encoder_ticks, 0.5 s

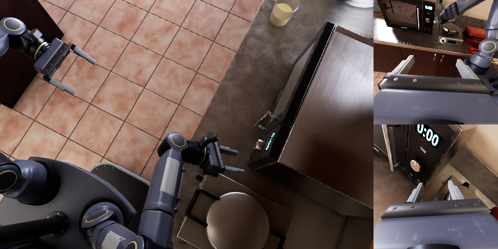R joints 40 14 40 116 79 -76 85, 439 -465 1114, 29 -84 -46, -70 -51 49, 63. L joints -2 19 -9 95 52 81 71, 449 88 1180, -3 -94 -35, -100 0 8, 110. Torso joints 542. Camera 281 -371 1981, 22 11 -97, 46 -89 0
2508,2206,2504,3367,2947,1186,3017,63,2026,2268,1951,3134,2645,2968,2857,110,542

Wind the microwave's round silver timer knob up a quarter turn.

2314,2450,2392,3237,2853,866,2967,63,2026,2268,1951,3136,2645,2968,2855,110,542
